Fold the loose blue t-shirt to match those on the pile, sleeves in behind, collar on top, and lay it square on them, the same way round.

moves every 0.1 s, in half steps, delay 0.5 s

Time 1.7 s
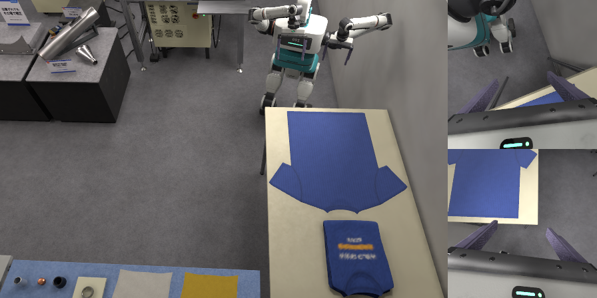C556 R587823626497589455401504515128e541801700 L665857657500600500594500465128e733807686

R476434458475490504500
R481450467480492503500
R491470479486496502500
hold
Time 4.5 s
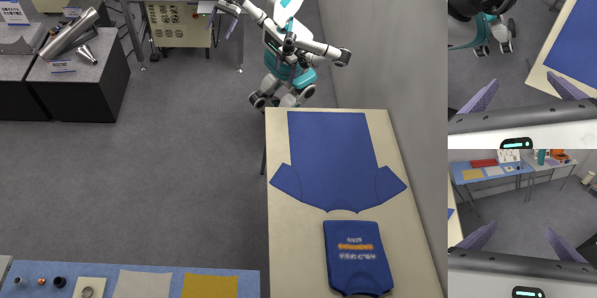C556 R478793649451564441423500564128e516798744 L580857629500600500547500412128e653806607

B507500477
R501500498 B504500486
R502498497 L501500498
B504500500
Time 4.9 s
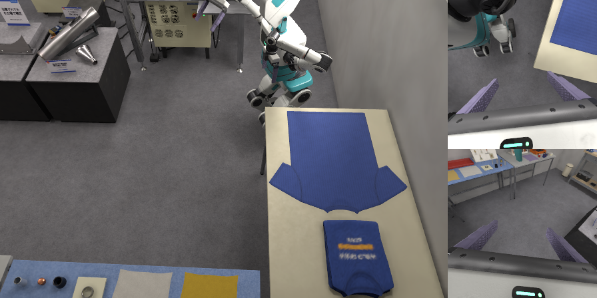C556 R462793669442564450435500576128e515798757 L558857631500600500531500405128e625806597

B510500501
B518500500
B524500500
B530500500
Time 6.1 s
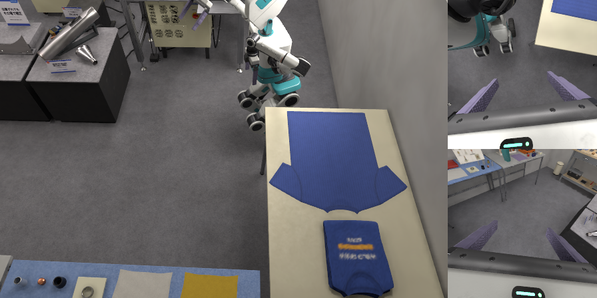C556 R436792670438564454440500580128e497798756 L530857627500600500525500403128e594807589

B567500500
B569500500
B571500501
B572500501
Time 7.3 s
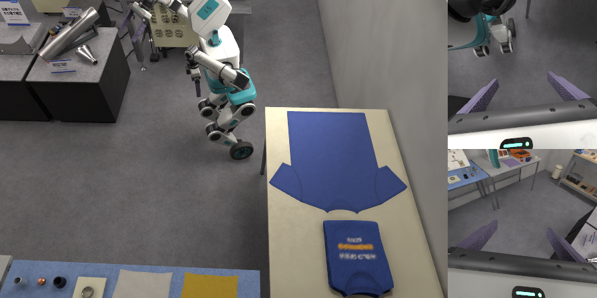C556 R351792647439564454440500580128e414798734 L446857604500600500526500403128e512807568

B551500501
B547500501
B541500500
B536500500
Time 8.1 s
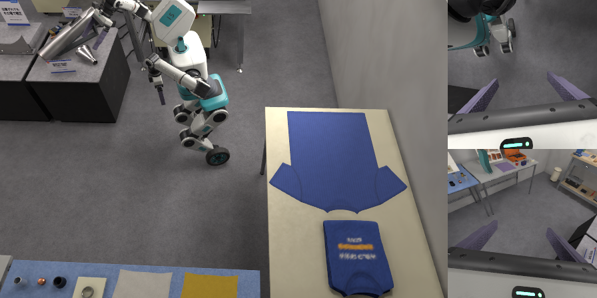C556 R302793633439564454440500580128e363798720 L396857591500600500526500403128e461807554

B505500500
B502500502
B502500505
B504500509
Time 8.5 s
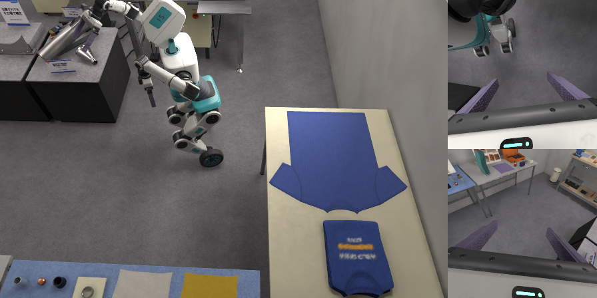C556 R290793630439564454440500580128e349798716 L384857588500600500526500403128e448807550

B506500513
B509500517
B511500521
B512500525
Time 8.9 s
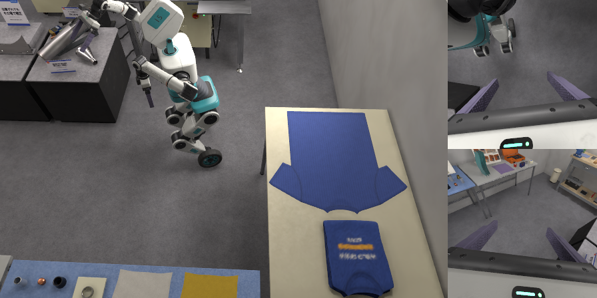C556 R288793629439564453439500579128e346798715 L383857587500600500527500404128e445807549

R500500497 B513501528
B515501532
L501500498 B518501536
B519500539
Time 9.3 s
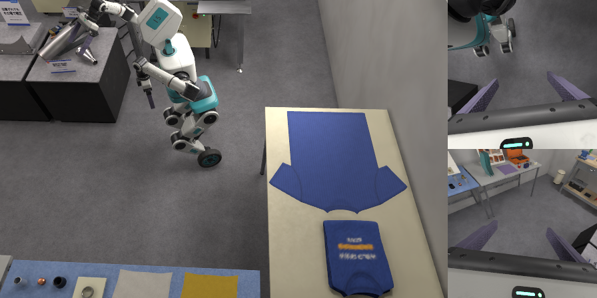C556 R287793622441564451436500577128e342798711 L383857584500600500531500405128e447807550

R500500500 B521500543
B522501546
B524502550
B525502553
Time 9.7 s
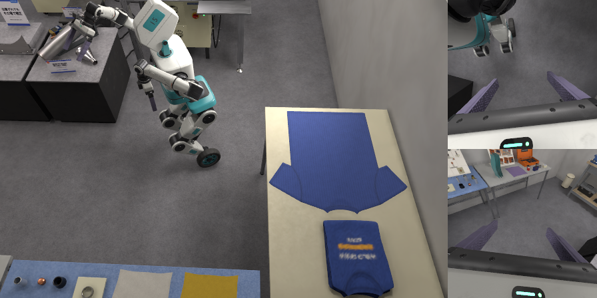C556 R286793607446564445429500570128e333798702 L386857579500600500540500408128e452807550

B527501556
B528501559
B530501562
R501500498 B531502564
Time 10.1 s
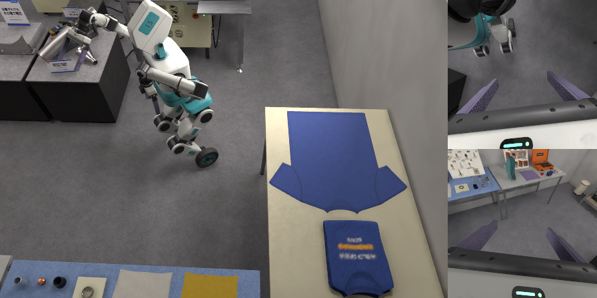C556 R287793585454564439420500560128e321798686 L389857571500600500552500414128e459807551

B532502567
R501500498 B533502569
B534502572
B535503574
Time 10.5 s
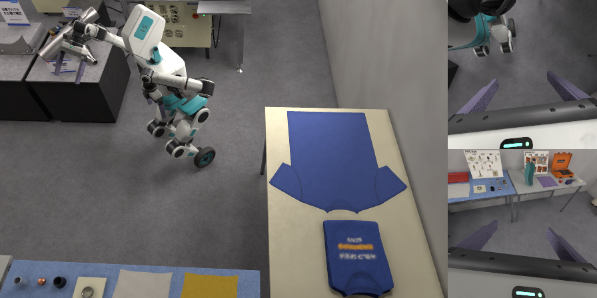C556 R293793558466564431411500545128e309798664 L396857562500600500566500425128e468807555

B536503576
B537503577
L502500501 B538502579
B539502581
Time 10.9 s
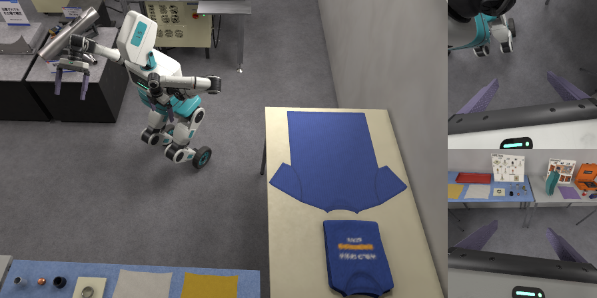C556 R306793527481564426403500525128e299798634 L406857553500600500580500441128e477807561

B539503582
B540504583
B540503583
B540503584
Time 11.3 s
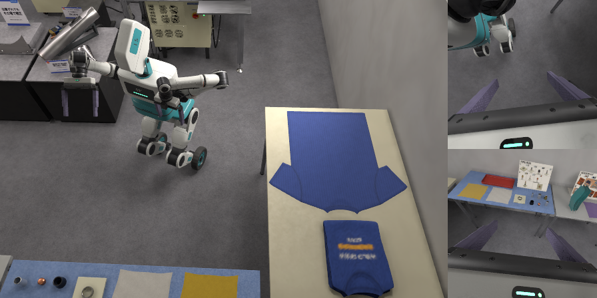C556 R328793496499564423400500502128e296798600 L419857545500600500592500461128e486807570

B541503585
B541503586
B541503586
R502500501 B541503585
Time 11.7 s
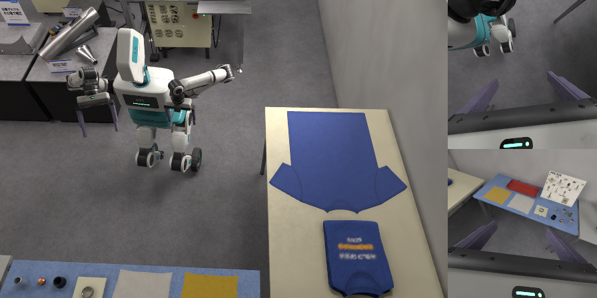C556 R359793470518564426403500476128e302798562 L435857541500600500599500486128e494807582

B541503585
B540503585
B540504584
B540503583
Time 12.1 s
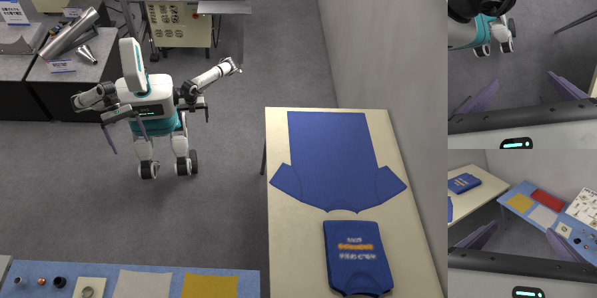C556 R397793452537564433413500451128e317798526 L451857540500600500599500512128e497807595

B540503583
B539503582
B538503580
B537503578
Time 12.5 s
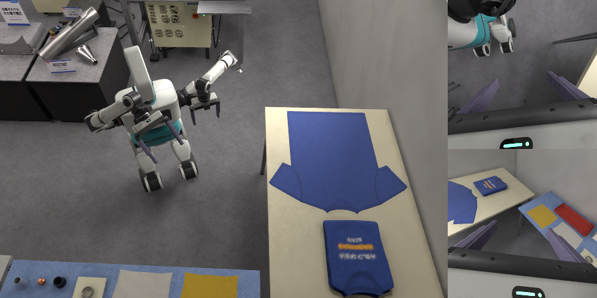C556 R438793445554564445428500430128e342798496 L467857544500600500592500538128e497807610

B537502577
B536502575
B535502573
B534503571
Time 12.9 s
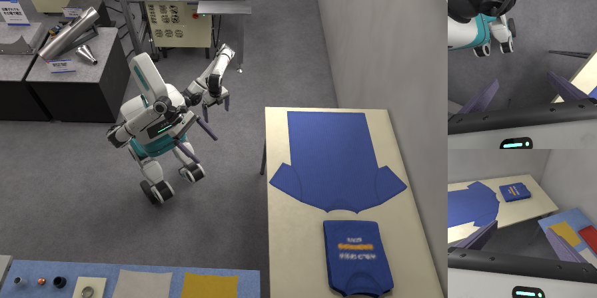C556 R478793449566564461449500414128e373798473 L482857552500600500580500560128e494807623

B533502569
B532502566
R498500499 B530502563
B529502561
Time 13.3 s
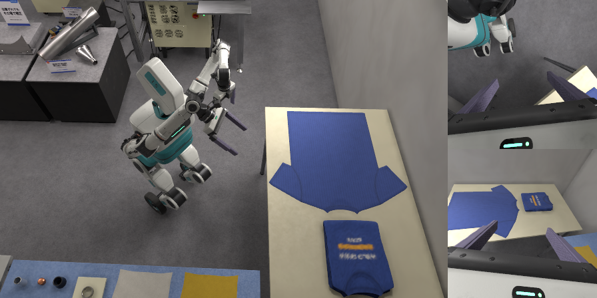C556 R514793461573564477470500405128e406798460 L493857563500600500563500577128e488807634

L500500500 B528501558
B526501555
B525501552
R497498500 B523501549
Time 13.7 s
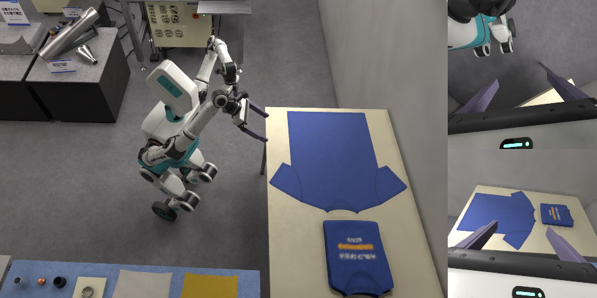C556 R542793479576564493491500400128e437798455 L500857574500600500546500589128e480807643

B522501545
B520501541
B518501538
R500500500 B516500535
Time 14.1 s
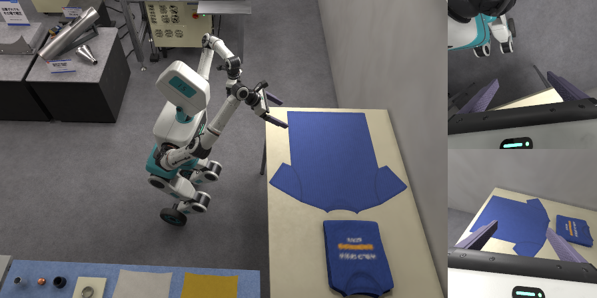C556 R562793498576564507509500400128e464798456 L504857584500600500529500596128e472807649

L500500500 B515500531
B513500527
R501500498 B511500523
B509500519
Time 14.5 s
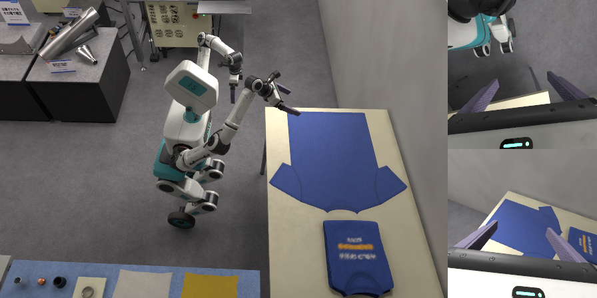C556 R575793515575564517522500403128e485798460 L507857593500600500516500599128e466807653

B508500515
L501500498 B506500512
B503500508
R498500499 B501500503
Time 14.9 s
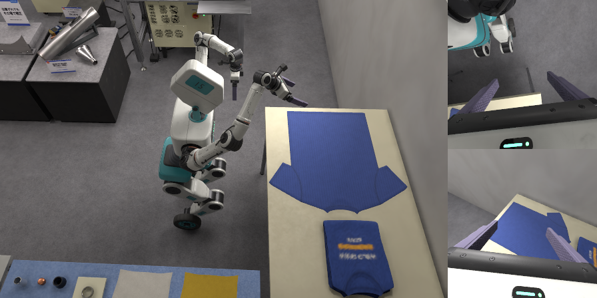C556 R583793528573564524531500405128e499798465 L507857598500600500507500600128e461807654

hold
hold
hold
hold
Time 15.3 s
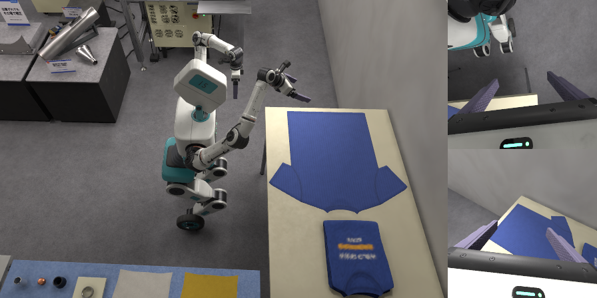C556 R586793534572564527535500406128e506798468 L508857601500600500502500600128e458807655

hold
L502498501498498499500
L505496506497496498500
L511494512492496497500
L517492517489492495500e487520515
L523488523486490492500e481524516
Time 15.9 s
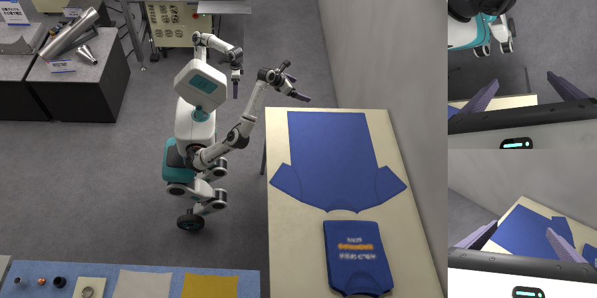C556 R586793534572564527536500407128e506798468 L507857601500600500502500600128e458807655

L525486530483488493500e482534522
L528488537480486493500e484542526
L533492543477484491500e485550528
L535496547474484492500e488558531
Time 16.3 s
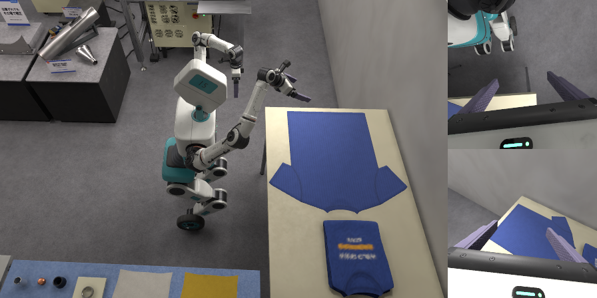C556 R586793534572564527536500407128e506798468 L509856602501600497500503600128e458809657

L538500551473484493500e495564528
L541508553473486493500e500572527
L545518551472486495500e507576525
L550528547471488496500e519578521
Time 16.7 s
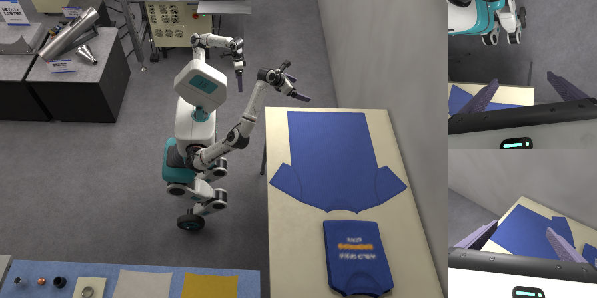C556 R586793534572564527536500407128e506798468 L514853609508598484491517598128e454816661

L554538541471492499500e530580516
L560548530473494500500e542578513
L566556514476498503500e552576502
Re500498500 L568562497479502505500e567568496
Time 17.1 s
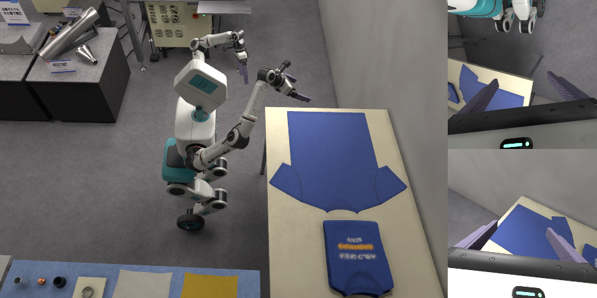C556 R586793534572564527536500407128e506798468 L523854620516592464481539590128e453831668

L573566480483506507500e577558488
L576562465487510508500e588546479
L574558450494514508500e591532471
L573554439500516507500e594520464
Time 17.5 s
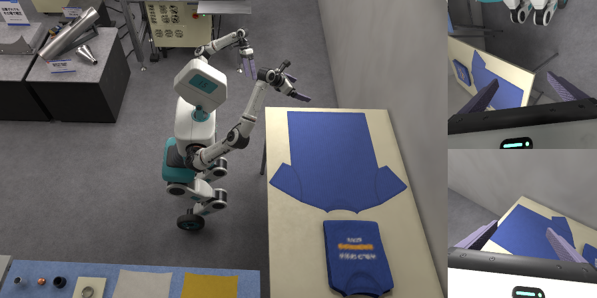C556 R586793534572564527536500407128e506798468 L535862629520581445476559577128e459849672

L570550432505516506500e590506458
L565542428513518506500e592494450
L559534429519518504500e587480446
L554526433523518502500e576470444
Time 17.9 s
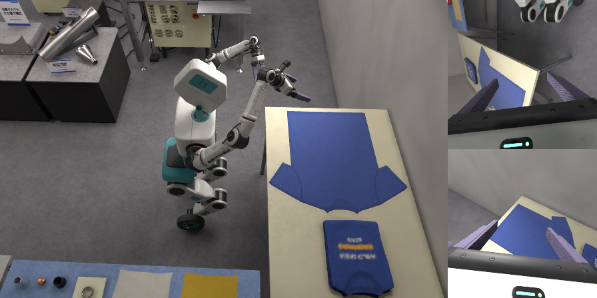C556 R586793534572564527536500407128e506798468 L551876625512573433476568569128e477863669

L549518441526516498500e572458443
Re502500501 L546510452530514496500e560452442
L543500464533514494500e553450439
L538492473535512493500e543444442
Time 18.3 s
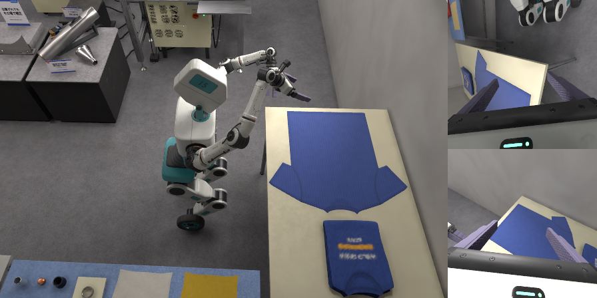C556 R586793534572564527536500407128e506798468 L566887610498575434482564574128e498865659

L535486481533508491500e531444449
L534480490531506490500e526448450
L532476496529504491500e519452452
L527472500526504491500e513456458
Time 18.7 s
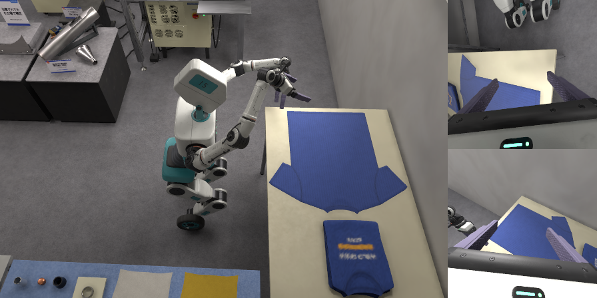C556 R586793534572564527536500407128e506798468 L577891597490587452492548587128e515856645

L522472503524502490500e510460465
L519474504520502492500e505466469
L517478504516502494500
L511484505511500495500
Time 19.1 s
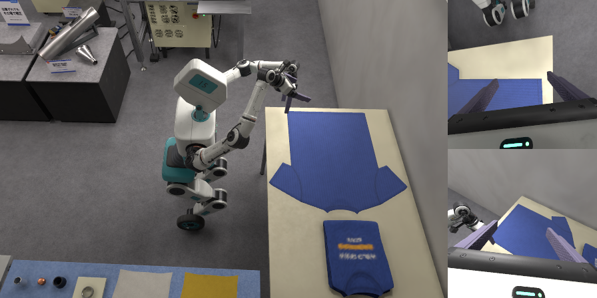C556 R586793534572564527536500407128e506798468 L585888593492597476502524597128e523844633

L505492503507500497500
hold
L501498498501500498500
L500500500
